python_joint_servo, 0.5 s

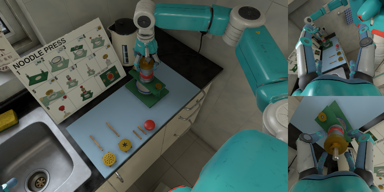R joints 71 67 -64 87 90 -91 34, 510 -373 198, 0 -1 -100, 100 0 0, 75, tips 0 -44 123, 45 0 123, 0 44 123, -44 0 123. L joints 28 42 0 109 -51 85 -120, 365 188 341, -22 -97 -14, -93 16 34, 126, tips 0 73 123, 73 0 123, 0 -73 123, -73 0 123. Torso joints 493. Base. Camera 158 40 771, 37 -41 -83, -76 -65 -1
right.servo_j([1.239, 1.171, -1.111, 1.513, 1.579, -1.586, 0.600])
right.gripper.move(0.075)
right.move_thumb(0.000, -0.044, 0.123)
right.move_index(0.045, 0.000, 0.123)
right.move_middle(0.000, 0.044, 0.123)
right.move_ring(-0.044, 0.000, 0.123)
left.servo_j([0.490, 0.732, -0.001, 1.909, -0.895, 1.478, -2.089])
left.gripper.move(0.126)
left.move_thumb(0.000, 0.073, 0.123)
left.move_index(0.073, 0.000, 0.123)
left.move_middle(0.000, -0.073, 0.123)
left.move_ring(-0.073, 0.000, 0.123)
torso.move(0.493)
base.move(0.000, 0.000, 0.000)

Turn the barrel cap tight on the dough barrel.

right.servo_j([1.220, 1.164, -1.087, 1.505, 1.565, -1.599, -0.465])
right.gripper.move(0.066)
right.move_thumb(0.000, -0.039, 0.123)
right.move_index(0.040, 0.000, 0.123)
right.move_middle(0.000, 0.039, 0.123)
right.move_ring(-0.039, 0.000, 0.123)
left.servo_j([0.486, 0.730, -0.003, 1.907, -0.897, 1.479, -2.095])
torso.move(0.495)
